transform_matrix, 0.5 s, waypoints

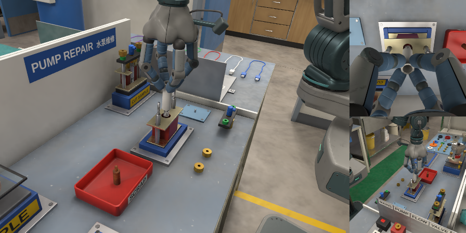R 496 277 165, 0 0 -100, 54 84 0, 15, tips 0 -17 156, 17 0 157, 0 16 157, -17 0 157. Camera 186 699 408, 47 -70 -54, -80 -60 7
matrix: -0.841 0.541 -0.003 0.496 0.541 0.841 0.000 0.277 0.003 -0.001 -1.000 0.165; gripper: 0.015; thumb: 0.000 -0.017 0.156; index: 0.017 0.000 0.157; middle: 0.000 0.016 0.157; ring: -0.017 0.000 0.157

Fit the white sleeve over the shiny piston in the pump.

matrix: -0.837 0.548 -0.009 0.496 0.548 0.837 0.005 0.277 0.010 -0.001 -1.000 0.151; gripper: 0.000; thumb: 0.000 -0.005 0.150; index: -0.004 0.000 0.145; middle: 0.000 -0.002 0.146; ring: 0.003 0.000 0.146
